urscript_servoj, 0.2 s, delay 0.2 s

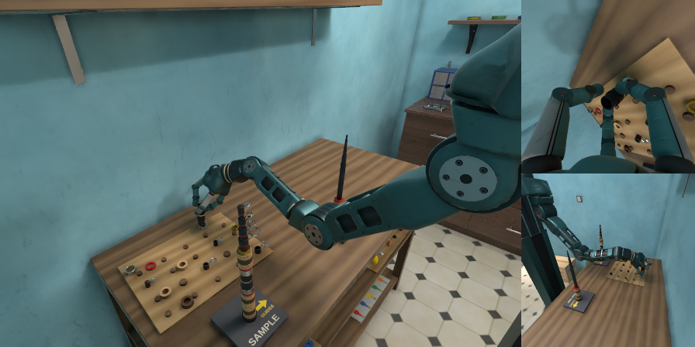R joints 13 37 71 41 -46 161, 730 -25 86, 46 39 -80, -87 4 -49, 24, tips 0 -17 150, 19 11 152, -19 11 152. Torso joints 564. Base. Camera 110 446 625, 53 -69 -49, -80 -60 -3
servoj([0.2294, 0.6519, 1.2330, 0.7234, -0.8011, 2.8039])
rq_move(214)
set_thumb([0.000, -0.017, 0.150])
set_index([0.019, 0.011, 0.152])
set_middle([-0.019, 0.011, 0.152])
set_torso([0.564])
set_base([0.000, 0.000, 0.0000])

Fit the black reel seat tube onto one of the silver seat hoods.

servoj([0.2360, 0.6555, 1.2024, 0.7457, -0.7853, 2.7707])
rq_move(240)
set_thumb([0.000, -0.016, 0.150])
set_index([0.012, 0.008, 0.149])
set_middle([-0.012, 0.008, 0.149])
set_base([0.000, 0.000, -0.0001])
